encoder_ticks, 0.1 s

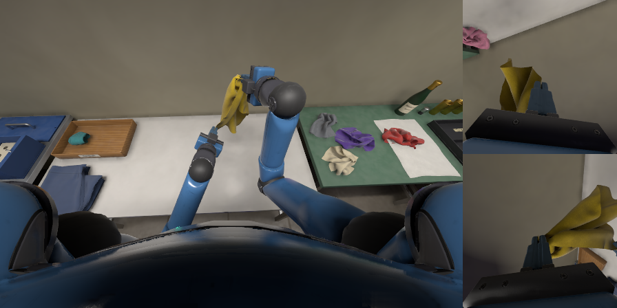R joints -19 30 141 1 -103 -79, 558 -47 549, 87 32 -36, -40 6 -91, 3. L joints -29 -11 137 -27 -58 -2, 508 75 344, 95 -9 -30, 21 90 39, 2. Torso joints 752. Base. Head 0 60. Camera 97 0 861, 50 0 -87, 0 -100 0
1834,2393,3653,2062,879,1151,3,1717,1927,3606,1746,1388,2025,2,752,0,0,2048,2048,2731

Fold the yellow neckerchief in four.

1836,2381,3662,2037,872,1139,5,1751,1935,3631,1787,1353,1889,0,752,0,0,2048,2048,2731
